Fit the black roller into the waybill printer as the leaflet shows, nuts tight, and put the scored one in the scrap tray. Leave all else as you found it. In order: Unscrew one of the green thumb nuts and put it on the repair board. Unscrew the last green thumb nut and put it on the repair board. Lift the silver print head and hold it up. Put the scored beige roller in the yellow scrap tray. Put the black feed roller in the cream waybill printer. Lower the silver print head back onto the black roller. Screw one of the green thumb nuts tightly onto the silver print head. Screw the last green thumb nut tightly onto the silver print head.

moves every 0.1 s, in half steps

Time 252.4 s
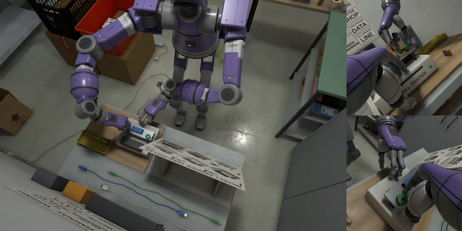C563 R422744358500600500600500500018t515524624i515570625m507543573r490540566e393683428 L448758372464585462559552561060t515490624i524415625m506415625r490460566e548711377

R500502500500400502500
R500500500500398502500e569490412
R500500500501414504500
R500496498501454504500
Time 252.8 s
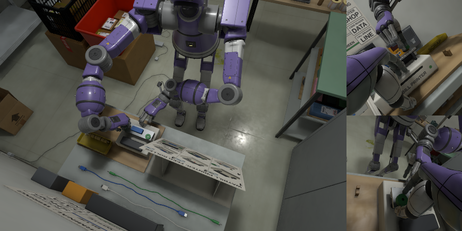C563 R422744358501600500580500561018t515524624i515570625m507543574r490540566e406682411 L448758372464585462559552561060t515490624i524415625m506415625r490460566e548710377

R498500500501486504500
hold
hold
Rt500505500i500497500
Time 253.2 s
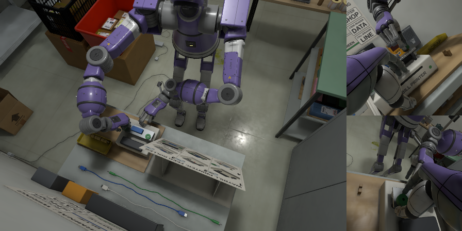C563 R422744358500600500578500563018t515524624i515570625m507543574r490540566e408682410 L448758372464585462559552561060t515490624i524415625m506415625r490460566e548710377

R500500500500502502500i500496500
R500500500500504500500t500505500
R500500500502508500500t500505500i500496500
R500500500502516500500t500499500i500496500
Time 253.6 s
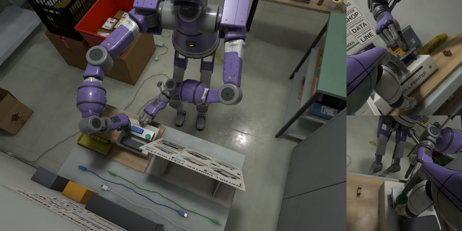C563 R422744358499600501581500559012t515528625i515567625m507543574r490540566e407682410 L448758372464585462559552561060t515490624i524415625m506415625r490460566e548710377

R500500500500528500500t500503499i500498500
R498500500498560500500t501507498i501494499m500500498r500500499
R498500500498594500500t501513496i501491497m500500497r500500497e434496575
R498500500500610500500t502512497i501490497m500500497
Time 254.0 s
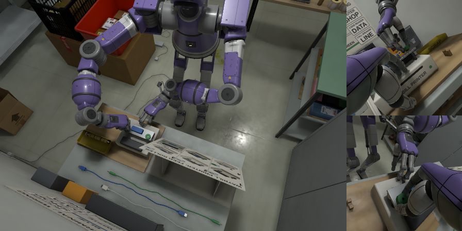C563 R422744358498600501599502511010t514530624i515566625m507543572r490540564e399682420 L448758372464585462559552561060t515490624i524415625m506415625r490460566e548710377

R498500500500610498500i501489497m500500497r500500497
R500500500498612499500m500500497r500500497e448484594
R498498500498608499500m500500497
R498498500498596499500m500500497r500501497
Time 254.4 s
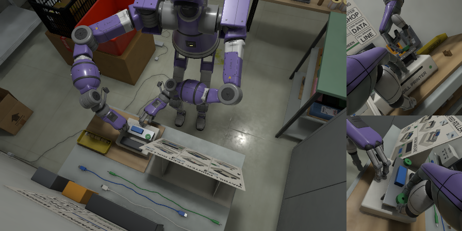C563 R421744358499600502577502436010t515530624i515566625m507543568r490540560e388679439 L448758372464585462559552561060t515490624i524415625m506415625r490460566e548710377

R500500500498582499500
R500500500498572499500m500500497r500501497
R500500500500570500500
R500500500500572500500m500500497r500501498
